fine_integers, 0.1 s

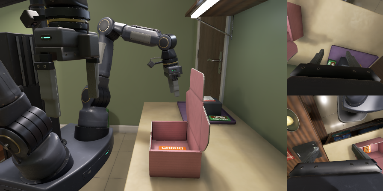R 320 -310 252, 0 0 -100, 0 100 0, 110. L 434 249 149, 16 6 -99, -37 93 -1, 73. Base. Camera 532 -602 341, -27 93 -24, 96 27 -1
31988,-30998,25178,0,-31395,-27,11000,43449,24869,14947,-5601,29214,376,7307,0,0,0

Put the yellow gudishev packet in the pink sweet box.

31999,-31011,25170,-1,-31405,-14,11000,44546,31177,14628,-6402,29007,614,7307,9,-7,1
